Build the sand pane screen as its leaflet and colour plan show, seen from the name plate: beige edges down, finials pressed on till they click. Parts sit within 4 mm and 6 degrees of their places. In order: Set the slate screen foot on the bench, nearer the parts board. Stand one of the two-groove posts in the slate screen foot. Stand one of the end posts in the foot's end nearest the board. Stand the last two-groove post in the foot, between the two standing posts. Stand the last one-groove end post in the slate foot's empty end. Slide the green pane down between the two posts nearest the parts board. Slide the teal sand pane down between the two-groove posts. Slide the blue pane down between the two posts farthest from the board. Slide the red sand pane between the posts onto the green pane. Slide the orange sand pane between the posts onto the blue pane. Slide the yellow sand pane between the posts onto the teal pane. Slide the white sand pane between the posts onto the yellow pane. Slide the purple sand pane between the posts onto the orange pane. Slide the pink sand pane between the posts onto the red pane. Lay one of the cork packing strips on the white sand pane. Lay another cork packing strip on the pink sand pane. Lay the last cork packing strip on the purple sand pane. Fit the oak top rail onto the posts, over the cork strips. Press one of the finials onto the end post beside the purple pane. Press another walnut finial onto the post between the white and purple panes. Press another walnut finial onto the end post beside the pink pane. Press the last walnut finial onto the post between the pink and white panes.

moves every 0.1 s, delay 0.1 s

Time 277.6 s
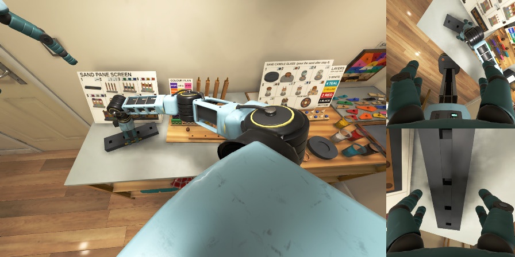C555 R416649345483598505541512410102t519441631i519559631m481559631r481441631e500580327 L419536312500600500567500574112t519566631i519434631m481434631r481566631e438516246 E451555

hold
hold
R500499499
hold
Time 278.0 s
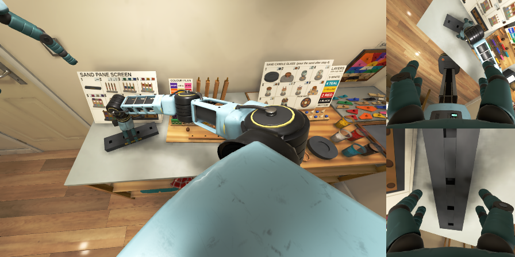C555 R415649347483598506541512409102t519441631i519559631m481559631r481441631e498579326 L419536312500600500567500574112t519566631i519434631m481434631r481566631e438516246 E451555

hold
R500506498500501501500
R498513498
R497520498
R497523499
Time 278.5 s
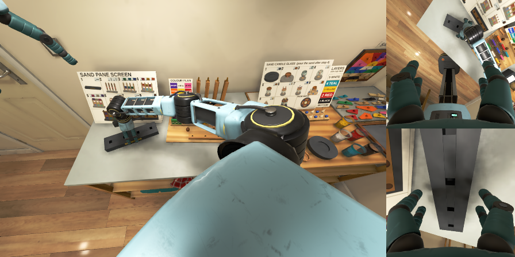C555 R414651346482598506540512409102t519441631i519559631m481559631r481441631e498580326 L419536312500600500567500574112t519566631i519434631m481434631r481566631e438516246 E451555

R497521499
R498516500500500500500
R499509499
R500504499
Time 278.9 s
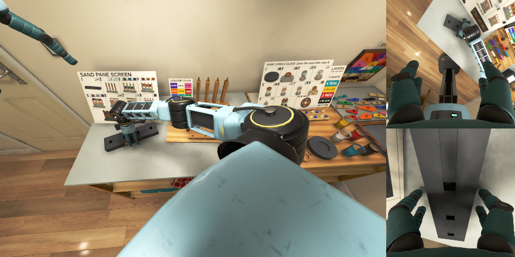C555 R413658347482598505540512409102t519441631i519559631m481559631r481441631e494581321 L419536312500600500567500574112t519566631i519434631m481434631r481566631e438516246 E451555

hold
hold
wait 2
Rt500513500i500488500m500488500r500512500
hold
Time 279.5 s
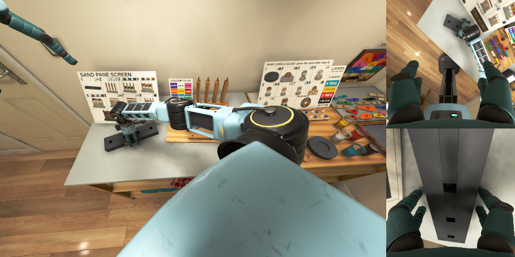C555 R413659347482598505540512409102t519441631i519559631m481559631r481441631e492581320 L419536312500600500567500574112t519566631i519434631m481434631r481566631e438516246 E451555

Rt500512500i500489500m500488500r500512500
Ri500489500m500489500r500511500
Rt500506500i500496500m500495500r500505500
Rt500506500i500492500m500492500r500508500
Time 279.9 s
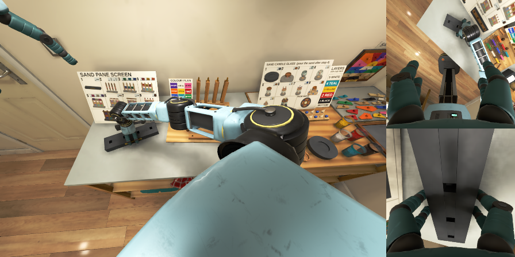C555 R413659347482598505540512409078t519454631i519548631m481547631r481454631e492581320 L419536312500600500567500574112t519566631i519434631m481434631r481566631e438516246 E451555

Rt500520499i500472498m500471498r500528498
Rt500532495i500453490m500453489r500546489
R501495498t500536492i500447485m500447484r500551484
R501488498t500534493i500448486m500448485r500550485 L501500496
R502480497501501500500t500532494i500451487m500451487r500547487
R504471496t500530495i500453489m500453489r500544489
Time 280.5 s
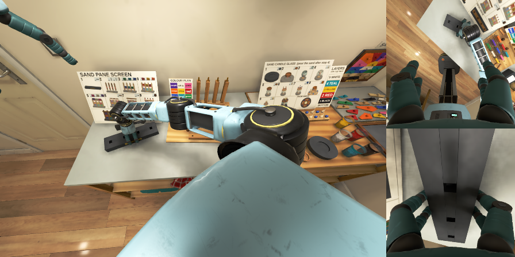C555 R413659347482598505540511409074t519457631i519546631m481546631r481456631e493581320 L419536312500600500567500574112t519566631i519434631m481434631r481566631e438516246 E451555

R511466492501504501500t500528495i500455490m500455490r500542490
R522469485500508501500t500528496i500457491m500456491r500541491
R532471479500511500500t500527496m500457491r500540491
R539479475500513500500i500458492m500458491
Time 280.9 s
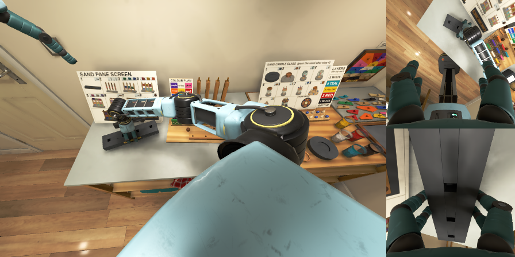C555 R416652345482598506536512408074t519457631i519547631m481546631r481456631e500581326 L419536312500600500567500574112t519566631i519434631m481434631r481566631e438516245 E451555

R541485473500514500500m500457491
R542493472499515500500t500526496r500539491
R542497472499515500500
R541501472499515500500
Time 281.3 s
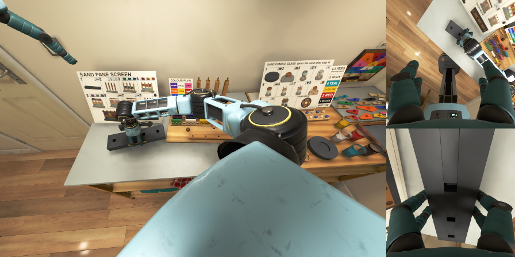C555 R428648337483598509522513403074t519457631i519547631m481546631r481456631e514583332 L419536312500600500567500574112t519566631i519434631m481434631r481566631e437516245 E451555

R539505473499515499500
R535508476499514499500
R528507481500511499500
R521505485500508500500
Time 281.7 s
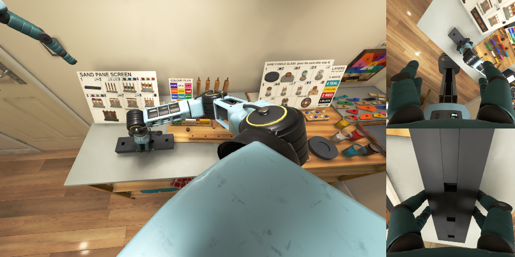C555 R440651330485598511506512401074t519457631i519547631m481546631r481456631e524586334 L419536312500600500567500574112t519566631i519434631m481434631r481566631e437516245 E451555

R514502489500505500500
R510500492500504500500
hold
hold
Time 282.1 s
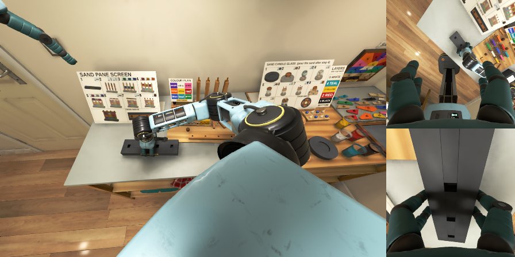C555 R445654326486598512499512401074t519457631i519547631m481546631r481456631e528588334 L419536312500600500567500574112t519566631i519434631m481434631r481566631e437516245 E451555

R502495497
hold
hold
hold
hold
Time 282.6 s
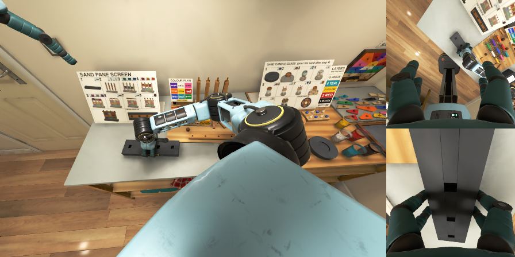C555 R446655326486598512498512401074t519457631i519547631m481546631r481456631e528588334 L419536312500600500567500574112t519566631i519434631m481434631r481566631e437516245 E451555

R500495499499500500500
R500496501499499500500
hold
R500496500i500459492m500459492r500539492
R501496498
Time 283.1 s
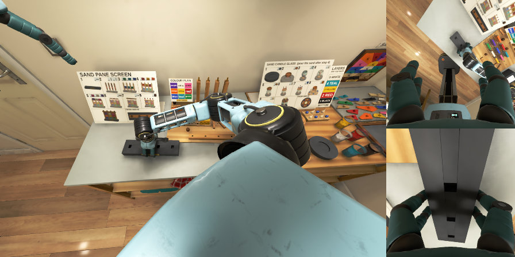C555 R446656326486598511498511401074t519457631i519547631m481546631r481456631e528588334 L419536312500600500567500574112t519566631i519434631m481434631r481566631e437516245 E451555

R501497498
R501498497
R501499498
R501500498
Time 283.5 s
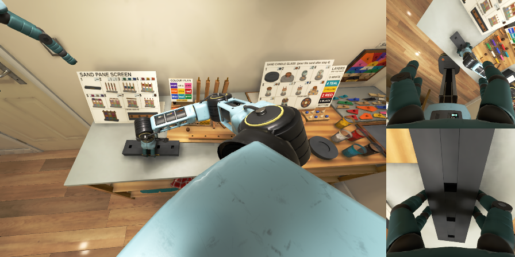C555 R446657326486598511498511401074t519457631i519547631m481546631r481456631e528588333 L419536312500600500567500574112t519566631i519434631m481434631r481566631e437516245 E451555

R501500498
R501500498
R501499498
R501498498
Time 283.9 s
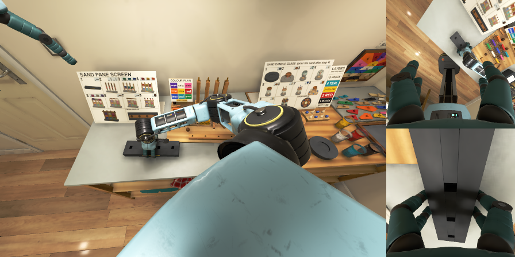C555 R446658326486598511498511401074t519457631i519547631m481546631r481456631e528589333 L419536312500600500567500574112t519566631i519434631m481434631r481566631e437516245 E451555

hold
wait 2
R501494498
hold
hold
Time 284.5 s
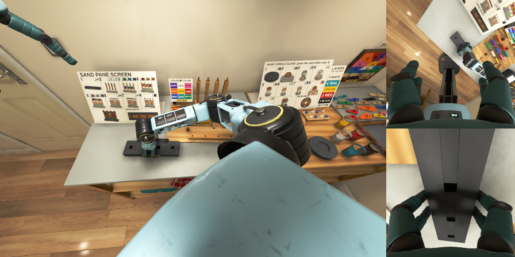C555 R446658327486598511498511401074t519457631i519547631m481546631r481456631e528589333 L419536312500600500567500574112t519566631i519434631m481434631r481566631e437516246 E451555

hold
R501493498
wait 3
R500499498t500518498i500470497m500470497r500528496
R500501498t500505500i500491500m500491500r500508500
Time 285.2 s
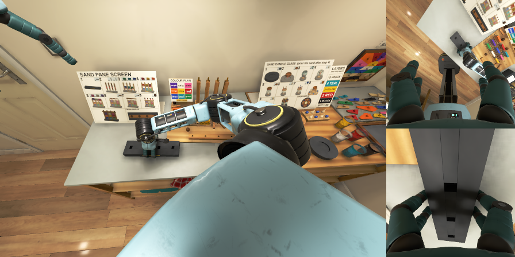C555 R446658326486598511498511401074t519457631i519547631m481546631r481456631e528589333 L419536312500600500567500574112t519566631i519434631m481434631r481566631e437516245 E451555

R500503498t500499500i500501500m500501500r500499500
Rt500497500i500503500m500503500r500497500
Rt500494500i500505500m500505500r500495500
Rt500484500i500515500m500515500r500486500
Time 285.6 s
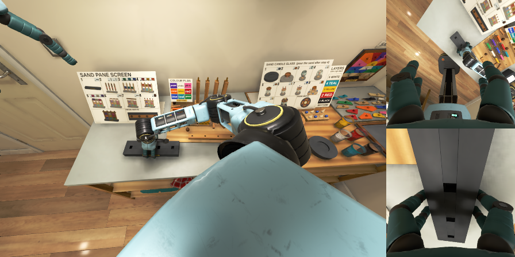C555 R445659327486598511498511401080t519453631i519549631m481549631r481453631e527589333 L419536312500600500567500574112t519566631i519434631m481434631r481566631e436516246 E451555

Ri500514500m500511500r500486500
Rt500492500i500514499m500506500r500491500
Rt500499500i500509498
hold
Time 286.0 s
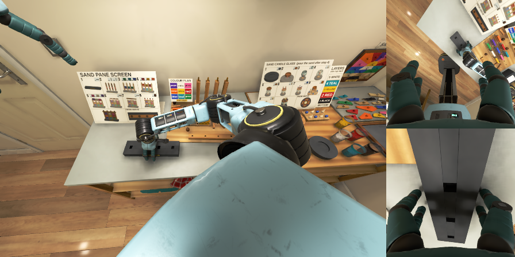C555 R445659327486598511498511401107t519439631i519563631m481559631r481440631e527589333 L419536312500600500567500574112t519566631i519434631m481434631r481566631e437516246 E451555

R501499499t500501500r500501500
R500492499
R501482499i500500501
R502468500i500497501
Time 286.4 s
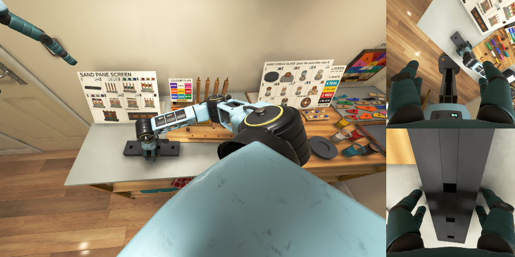C555 R446658327486598511498511401109t519441631i519566630m481559631r481441631e527589333 L419536312500600500567500574112t519566631i519434631m481434631r481566631e437516246 E451555

R506458503i500493501
R516450511
R528447521
R539445530
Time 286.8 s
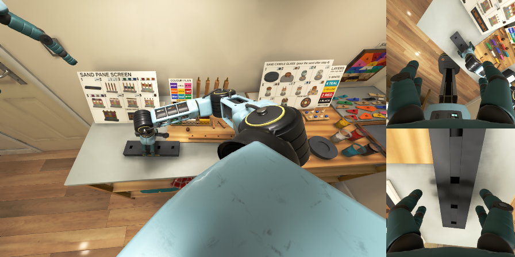C555 R448646329485598511498511401103t519441631i519560631m481559631r481441631e530585336 L419536312500600500567500574112t519566631i519434631m481434631r481566631e437516246 E451555

R546444536
R549443539
R551443540499500499500
R552445540499500498500
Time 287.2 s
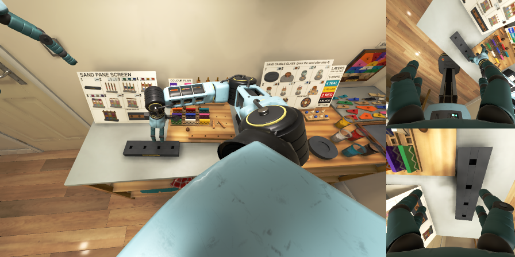C555 R462628340485598511498511401102t519441631i519559631m481559631r481441631e544575341 L419536312500600500567500574112t519566631i519434631m481434631r481566631e437516246 E451555

R554448542499500497500
R556453544498500495500
R558458546497500493500
R561464548497501491500
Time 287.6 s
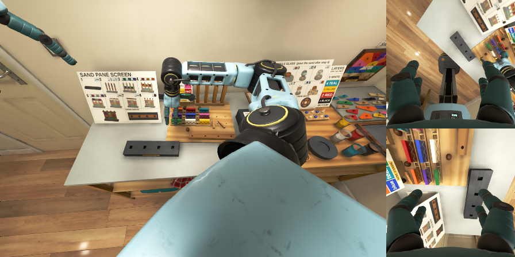C555 R479613354488599510499510400102t519441631i519559631m481559631r481441631e560563341 L419536312500600500567500574112t519566631i519434631m481434631r481566631e436516246 E451555

R562469550496501489500
R563473551496501488500
R564475551495501487500
R565477551496501488500
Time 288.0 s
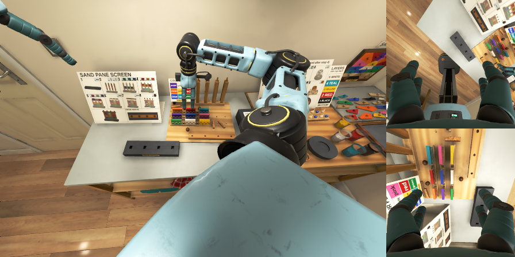C555 R498603369499600506499506400102t519441631i519559631m481559631r481441631e569555338 L419536312500600500567500574112t519566631i519434631m481434631r481566631e436516246 E451555

R565480551496501489500
R567488552497501490500
R567495552498500492500
R567503552
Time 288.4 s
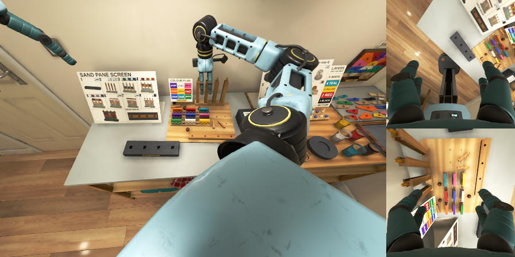C555 R519598386510600501498501400102t519441631i519559631m481559631r481441631e572552336 L418536312500600500567500574112t519566631i519434631m481434631r481566631e436516246 E451555

R566509551500500496500
R563513548
R558515544
R548513536
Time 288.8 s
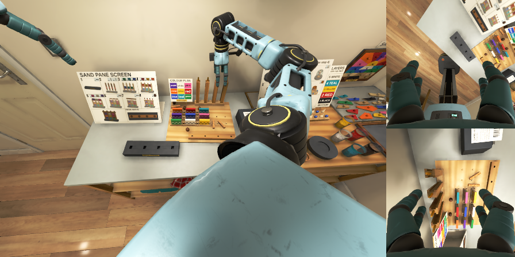C555 R539601402513599499498499400102t519441631i519559631m481559631r481441631e572553336 L418536312500600500567500574112t519566631i519434631m481434631r481566631e436516246 E451555

R538511528
R527507519
R519505512501500499500
R512503506
